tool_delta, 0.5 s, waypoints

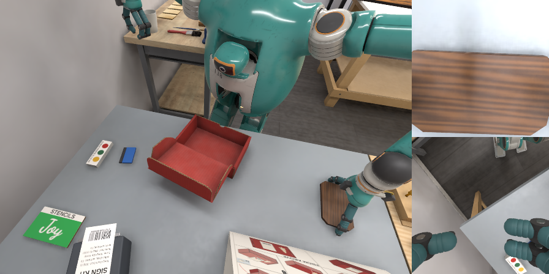R -241 306 726, 0 100 -1, 69 -1 -72, 45, tips 0 -31 130, 12 30 131, -12 31 130. L 436 600 215, 0 100 0, -34 0 -94, 126, tips 0 87 139, 12 -87 140, -12 -87 139. Base. Camera 607, 2 78 63, 100 -2 0

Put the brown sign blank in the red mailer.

R499501499500500500499t500500500i500500499m500500500 L499498500501500499500t500491505i500510505m500512506 B499500500
